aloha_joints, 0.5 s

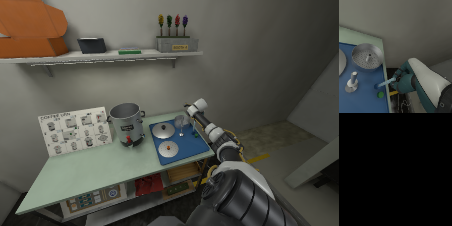R joints 18 57 63 28 -64 47, 404 -742 174, 0 1 -100, 44 -90 0, 0, tips 15 37 124, 16 59 126, 7 44 69, -10 40 61, -21 40 55. Torso joints 388. Base. Head -46 35. Camera 60 -71 747, 56 -59 -58, -72 -69 1
[0.312, 0.999, 1.092, 0.482, -1.116, 0.817, 0.00, 0.015, 0.037, 0.124, 0.016, 0.059, 0.126, 0.007, 0.044, 0.069, -0.010, 0.040, 0.061, -0.021, 0.040, 0.055, 0.388, 0.000, 0.000, 0.000, -0.803, 0.603]

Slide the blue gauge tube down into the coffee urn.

[0.309, 1.040, 1.144, 0.515, -1.168, 0.828, 0.00, 0.017, 0.049, 0.120, 0.018, 0.047, 0.122, 0.007, 0.044, 0.065, -0.010, 0.041, 0.057, -0.021, 0.040, 0.053, 0.388, 0.000, 0.000, 0.000, -0.802, 0.604]
